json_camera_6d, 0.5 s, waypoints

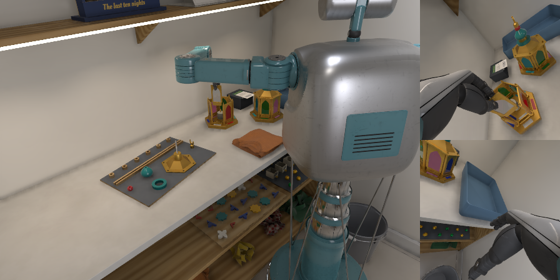R 694 -183 1432, 6 87 50, -8 -49 87, 96, tips 15 -12 123, 21 106 124, 4 106 125. L 30 -263 1482, 7 84 54, -31 53 -79, 1, tips 14 -39 125, 21 -55 125, 4 -55 125. Base. Camera 733, -6 -87 -50
{"right": {"position": [0.694, -0.183, 1.432], "rotation": [-0.995, 0.088, -0.041, -0.079, -0.491, 0.867], "gripper": 0.096, "thumb": [0.015, -0.012, 0.123], "index": [0.021, 0.106, 0.124], "middle": [0.004, 0.106, 0.125]}, "left": {"position": [0.030, -0.263, 1.482], "rotation": [0.947, 0.109, -0.301, -0.311, 0.532, -0.788], "gripper": 0.001, "thumb": [0.014, -0.039, 0.125], "index": [0.021, -0.055, 0.125], "middle": [0.004, -0.055, 0.125]}, "base": [0.000, 0.000, 0.000]}

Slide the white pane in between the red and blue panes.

{"right": {"position": [0.694, -0.182, 1.432], "rotation": [-0.995, 0.089, -0.040, -0.079, -0.492, 0.867], "gripper": 0.096, "thumb": [0.015, -0.012, 0.123], "index": [0.021, 0.106, 0.124], "middle": [0.004, 0.106, 0.125]}, "left": {"position": [0.033, -0.214, 1.509], "rotation": [0.945, 0.114, -0.308, -0.320, 0.531, -0.785], "gripper": 0.000, "thumb": [0.016, -0.051, 0.121], "index": [0.021, -0.049, 0.123], "middle": [0.004, -0.052, 0.124]}, "base": [0.000, 0.000, -0.001]}
